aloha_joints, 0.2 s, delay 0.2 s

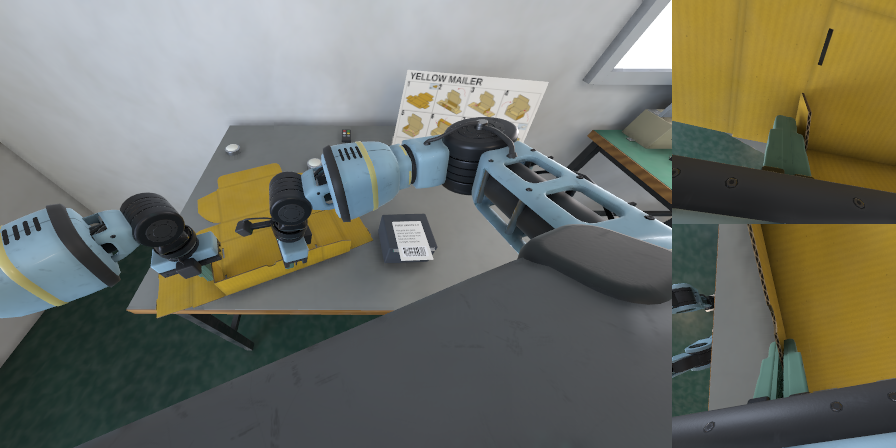R joints 105 21 -99 100 82 -69 -11, 449 -14 54, 0 18 -98, 100 2 0, 3. L joints 102 37 -95 99 80 -80 64, 492 169 41, -1 0 -100, 2 -100 0, 0. Torso joints 435. Base. Head -21 52. Camera 168 -27 539, 57 -22 -79, -36 -93 0
[1.781, 0.638, -1.665, 1.720, 1.392, -1.389, 1.124, 0.00, 1.838, 0.368, -1.733, 1.751, 1.433, -1.210, -0.195, 0.02, 0.435, 0.000, 0.000, 0.000, -0.372, 0.913]

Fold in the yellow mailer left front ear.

[1.768, 0.529, -1.652, 1.714, 1.372, -1.412, 1.227, 0.00, 1.836, 0.369, -1.733, 1.750, 1.436, -1.209, -0.205, 0.00, 0.435, 0.000, 0.000, 0.000, -0.372, 0.913]
